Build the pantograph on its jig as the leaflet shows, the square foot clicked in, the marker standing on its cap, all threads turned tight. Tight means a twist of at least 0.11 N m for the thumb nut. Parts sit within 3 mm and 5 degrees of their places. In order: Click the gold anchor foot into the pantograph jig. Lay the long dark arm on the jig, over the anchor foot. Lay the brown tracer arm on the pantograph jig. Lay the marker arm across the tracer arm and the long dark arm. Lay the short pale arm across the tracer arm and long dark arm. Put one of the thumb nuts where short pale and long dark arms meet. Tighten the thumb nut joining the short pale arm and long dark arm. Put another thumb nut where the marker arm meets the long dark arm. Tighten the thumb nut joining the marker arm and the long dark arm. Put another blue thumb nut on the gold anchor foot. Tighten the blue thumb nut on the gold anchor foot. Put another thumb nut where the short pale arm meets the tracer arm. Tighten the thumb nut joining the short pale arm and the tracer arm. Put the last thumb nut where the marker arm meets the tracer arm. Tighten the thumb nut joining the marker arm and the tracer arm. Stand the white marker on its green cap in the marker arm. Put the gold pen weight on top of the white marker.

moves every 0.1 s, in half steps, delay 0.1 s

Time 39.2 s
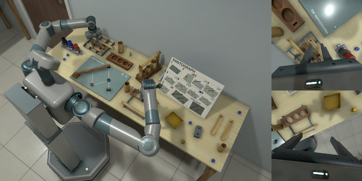C556 R516836436500600500537500407128e515789353 L412867614499600498421499439036e330803590

L502522584504428498500
L500516545504460498500
hold
hold
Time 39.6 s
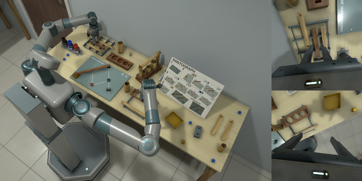C556 R516836436500600500537500407128e515788353 L412870625500600499444500417036e334803590

hold
hold
hold
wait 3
L497514497
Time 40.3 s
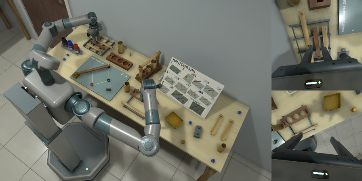C556 R516836436500600500537500407128e515788353 L412870625500600500444500417036e334803590

L495528496502502501500
L495540496
L497542497
L498532499500500500500
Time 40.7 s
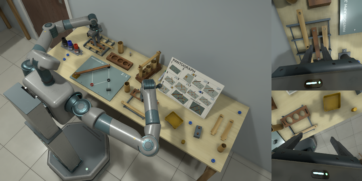C556 R516836436500600500537500407128e515788353 L412875625500600501444500417036e334806590

L498522499
L498512499
hold
hold
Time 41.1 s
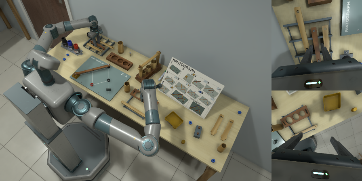C556 R516836436500600500537500407128e515788353 L412878625500600500444500417036e334807589

hold
L498498499500500500464
hold
hold
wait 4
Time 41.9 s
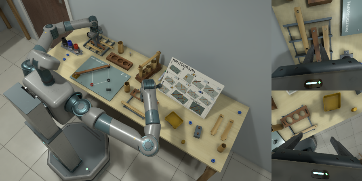C556 R516836436500600500537500407128e515788353 L412878625500600500444500417021e334807589

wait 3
L497464497500502500500
L495432488500508500500
L492410451500530500500
L486412406500554500500e459462504
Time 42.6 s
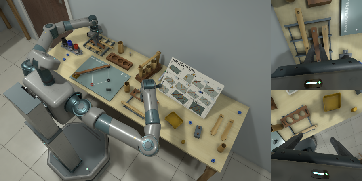C556 R516836436500600500537500407128e515788353 L412873624500600501442500418021e333804590

L484424369500576500500e452466503
L485438349499588502500e459472502
L488450339497596500500e470480501
L495460334496598502500
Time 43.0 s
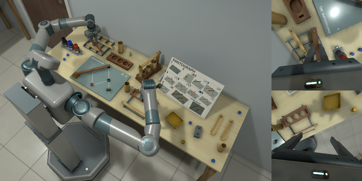C556 R516836436500600500537500407128e515788353 L410861605500600502415501447021e325799590

L501470331496600502500
L509478331499602502500
L516488329499604502500
L523498330499604502500
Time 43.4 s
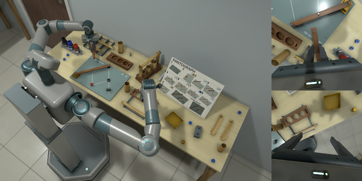C556 R516836436500600500537500407128e515789353 L410856579500600501400500498021e328798590

L529508332499604502500
L536518336497602500500e603514491
L542528338497602500500e615518486
L548534341497600500500e626522480
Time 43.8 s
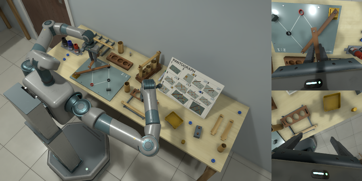C556 R516836436500600500537500407128e515788353 L415858553500600501414499552021e342800590

L551542346499596502500
L553548356500590500500
L544552385500572500500
L534552418498552499500
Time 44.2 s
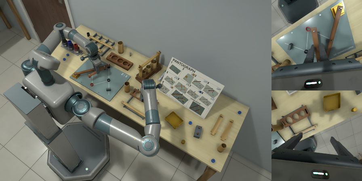C556 R516836436500600500537500407128e515788353 L424865529500600501452499588021e363805584

L518538455
L507522480498514499500
hold
L498500499
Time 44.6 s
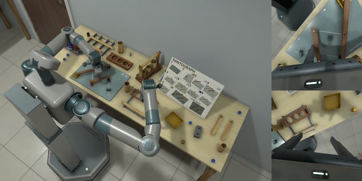C556 R516836436500600500537500407128e515788353 L427871521500600501468499595021e368809582

hold
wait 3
L496496502
hold
hold
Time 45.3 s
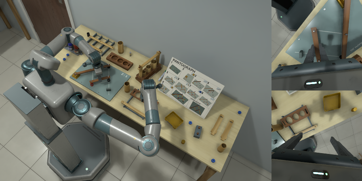C556 R516836436500600500537500407128e515788353 L427871521500600501468499595021e368809582

hold
hold
L497502500
L496506499
L496514499
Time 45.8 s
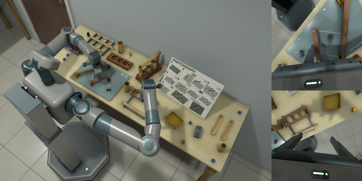C556 R516836436500600500537500407128e515788353 L427871521500600501468499595021e368809582

L496520499
L498524499
L498524499
L498520499
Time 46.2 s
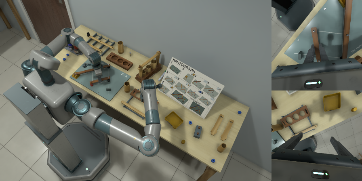C556 R516836436500600500537500407128e515788353 L427875521500600501468499595021e368811582

L497514500
L497508500
hold
hold
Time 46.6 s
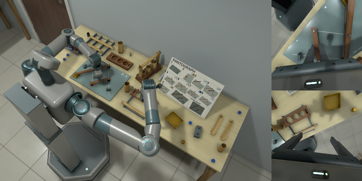C556 R516836436500600500537500407128e515788353 L427876521500600501468500595021e367812582

hold
hold
L498500499500500500515
hold
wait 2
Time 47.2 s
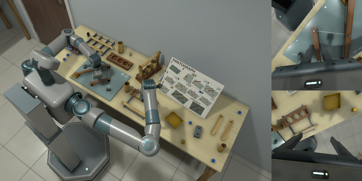C556 R516836436500600500537500407128e515788353 L427877521500600501468499595036e367813581

L493484505498496499500
L487456515498490499500
L472436545500474500500
L453428581500452500500
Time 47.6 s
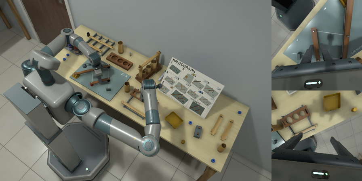C556 R516836436500600500537500407128e515788353 L425872523501600500464500593036e365810583

L440434615500432500500
L435442637500418500500
L440448649500410500500
L447454655500406500500e378464519
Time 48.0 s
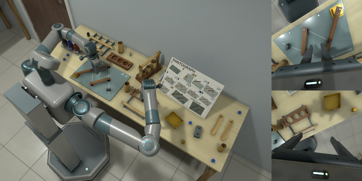C556 R516836436500600500537500407128e515788353 L417862543501600500430500571036e345803589

L459462660500402500500e392468512
L472470664500400500500
L486482665500398500500
L501490667500396500500
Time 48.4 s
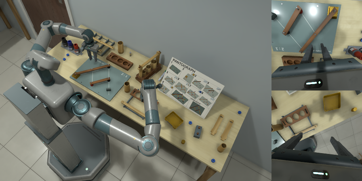C556 R516836436500600500537500407128e515788353 L412857568500600499403500525036e330799590

L515502666503396500500
L529510665503398500500
L544520660503400500500e551504499
L558528656503404500500e572506496
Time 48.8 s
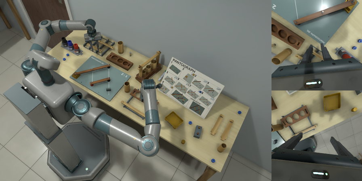C556 R516836436500600500537500407128e515788353 L416858594500600499405500469036e331799590

L569536650503406500500e599508493
L577542643503410500500e615510486
L573546621503422500500
L561548592503442500500
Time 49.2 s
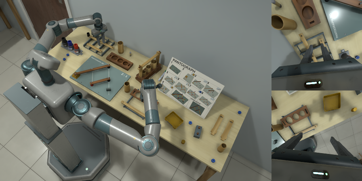C556 R516836436500600500537500407128e515788353 L427864617500600498431499427036e347800589

L541542557504462498500
L522528530
hold
hold
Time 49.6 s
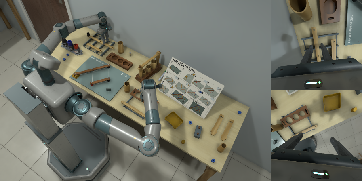C556 R516836436500600500537500407128e515788353 L432870625500600499444500417036e355803587

hold
hold
hold
hold
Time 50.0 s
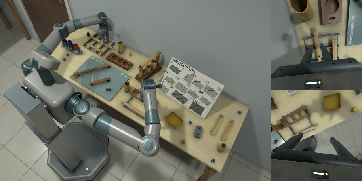C556 R516836436500600500537500407128e515788353 L433870625500600500444500417036e356803587

L498498499
L500498497
hold
hold
hold
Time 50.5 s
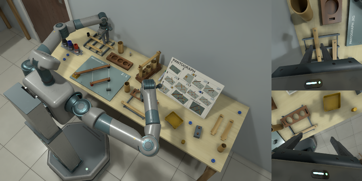C556 R516836436500600500537500407128e515788353 L433870625500600500444501417036e356803587

hold
L494514498
L493528499499500502500
L491540498
L496542499
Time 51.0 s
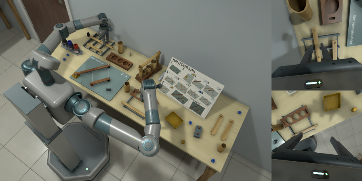C556 R516836436500600500537500407128e515788353 L432873624500600500444500417036e356805587

L496534499
L497524500
L497512500
hold
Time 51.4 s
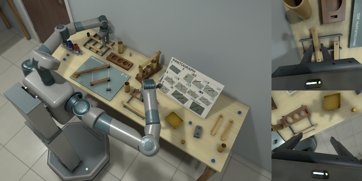C556 R516836436500600500537500407128e515788353 L432878624500600500444499417036e356807586

hold
L498498499500500500464
hold
hold
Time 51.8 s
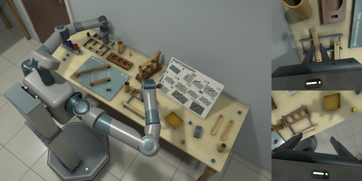C556 R516836436500600500537500407128e515788353 L432878624500600500444499417021e356807586

hold
L496498499
hold
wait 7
L496462499
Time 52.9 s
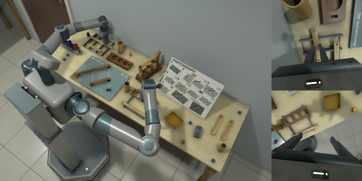C556 R516836436500600500537500407128e515788353 L432878624500600500444499417021e356807586

L496424499500502500500
L490378494501508498500e488436511
L480356483500520500500
L459356459500548500500
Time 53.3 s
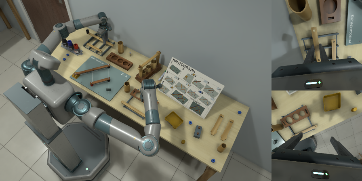C556 R516836436500600500537500407128e515788353 L431864624500600500441500419021e354800588

L436374434500578500500
L417410412499608502500
L409442397499628502500e392480512
L414466389499640502500e404488507
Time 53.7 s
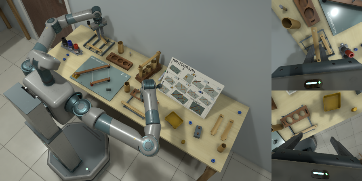C556 R516836436500600500537500407128e515788353 L421847612500600501410501457021e339793590

L424480386499644502500e415492503
L438490388497646503500
L452496390497646503500
L467502392497646503500
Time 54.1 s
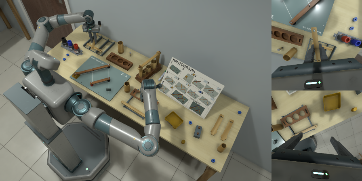C556 R516836436500600500537500407128e515789353 L410844595500600501406500533021e326792591

L481508394499646502500
L497514397499648502500e507508501
L511520399499646502500
L525524400499646502500
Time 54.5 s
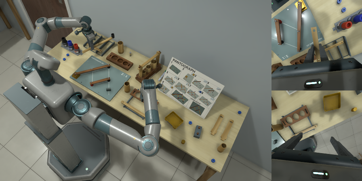C556 R516836436500600500537500407128e515789353 L409846579500600501458499591021e326793591

L540530402500646500500
L554536404500646500500
L567542407500646500500
L584548409500644500500e611528488
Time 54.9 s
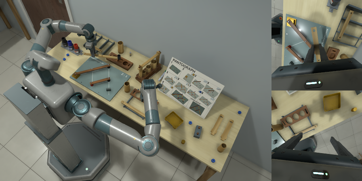C556 R516836436500600500537500407128e515789354 L416852564500600501536499593021e337797590

L597554412498644499500e619526481
L610558416498642499500e629528474
L615562419498638499500
L599564435500612497500
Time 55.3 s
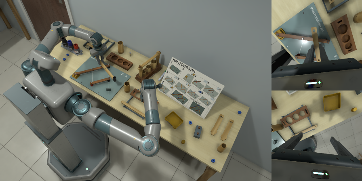C556 R516836436500600500537500407128e515789353 L433861550499600500591501541021e357801587

L572558454501580498500
L541542474500544497500
L518522489500522497500
hold
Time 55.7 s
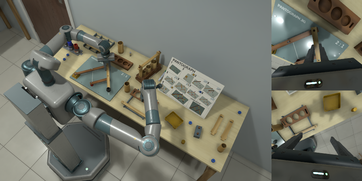C556 R516836436500600500537500407128e515789353 L442869544500600500600500507021e367806583

hold
L498498499500500500500
hold
L496500499
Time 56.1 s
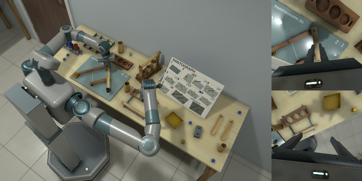C556 R516836436500600500537500407128e515789353 L443869544500600500600500506021e367806583

L494502500
L494510500
L496516499
L496522499
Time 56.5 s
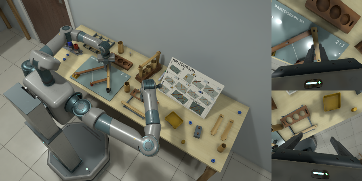C556 R516836436500600500537500407128e515789353 L442870544500600500600500506021e367807583

L497524500
L497522500
L497516500
L497510500
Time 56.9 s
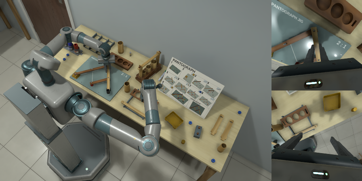C556 R516836436500600500537500407128e515789353 L442874544500600500600500506021e366809583

hold
L498502499
hold
hold
L497500500500500500515
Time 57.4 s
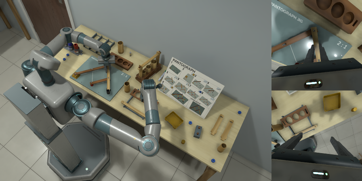C556 R516836436500600500537500407128e515789353 L442875544500600500600500506021e366810583

hold
hold
hold
L493484502
L486458507500496500500
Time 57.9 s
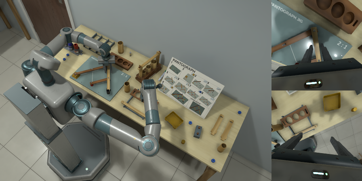C556 R516836436500600500537500407128e515789353 L442875544500600500600500506036e366810583

L467446529500486500500
L436454561500472500500
L409472593500460500500
L395488613500454500500
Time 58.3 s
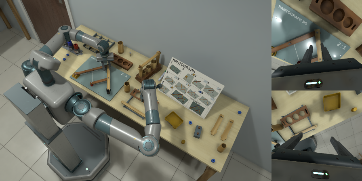C556 R516836436500600500537500407128e515789353 L437868550500600500599500514036e357806586

L395494624500450500500
L403498628500448500500e376488517
L413498634500446500500
L421498640500446500500
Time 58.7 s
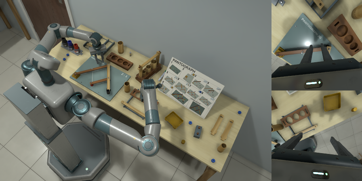C556 R516836436500600500537500407128e515789353 L421868569500600500591500541036e336804590

L431498647500446500500
L439498650500448500500
L447498653502448501500
L457498653502450501500
